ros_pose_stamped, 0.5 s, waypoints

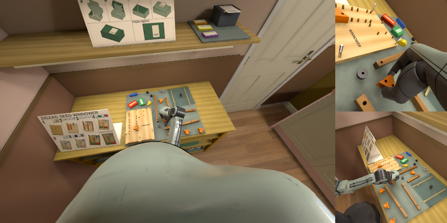R 530 -156 48, 0 0 -100, 94 34 0, 16, tips 19 29 148, 21 77 150, 8 52 83, -13 49 74. Base. Head -20 57. Camera 96 -24 855, 52 -19 -84, -34 -94 0
pose: {position: {x: 0.5303, y: -0.1556, z: 0.0475}, orientation: {x: 0.576, y: 0.817, z: -0.001, w: 0.000}}
gripper: {position: 0.0161}
thumb: {thumb_x: 0.0194, thumb_y: 0.0294, thumb_z: 0.1483}
index: {index_x: 0.0209, index_y: 0.0771, index_z: 0.1500}
middle: {middle_x: 0.0085, middle_y: 0.0519, middle_z: 0.0834}
ring: {ring_x: -0.0134, ring_y: 0.0486, ring_z: 0.0744}
base: {forward: 0.0000, left: 0.0000, turn_left: 0.000}
head: {pan: -0.350, tilt: 0.990}

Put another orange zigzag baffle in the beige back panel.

pose: {position: {x: 0.5563, y: -0.0546, z: 0.0875}, orientation: {x: 0.373, y: 0.928, z: 0.002, w: 0.003}}
gripper: {position: 0.0011}
thumb: {thumb_x: 0.0203, thumb_y: 0.0421, thumb_z: 0.1454}
index: {index_x: 0.0226, index_y: 0.0650, index_z: 0.1467}
middle: {middle_x: 0.0085, middle_y: 0.0529, middle_z: 0.0766}
ring: {ring_x: -0.0134, ring_y: 0.0504, ring_z: 0.0685}
